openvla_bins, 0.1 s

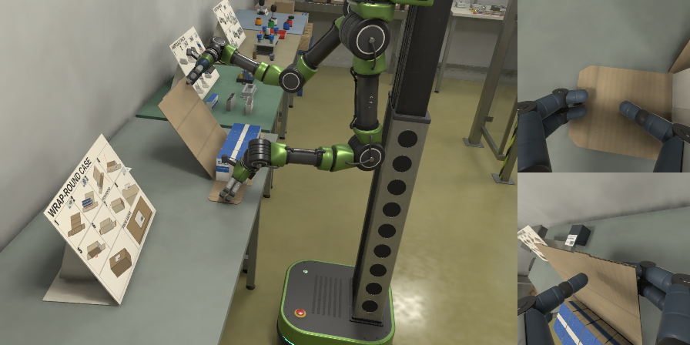R -283 -337 1933, -59 78 -21, -30 4 95, 40, tips 0 -29 130, 12 28 130, -12 28 131. L -117 74 1701, -56 73 39, 10 -41 91, 40, tips 0 29 129, 12 -28 131, -12 -28 130. Base. Camera 908, 6 -87 -49

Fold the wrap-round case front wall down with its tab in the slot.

140 120 122 128 129 126 80 128 128 128 128 128 128 128 128 128 128 128 128 128 128 128 80 128 128 128 128 128 128 128 128 128 128 128 128
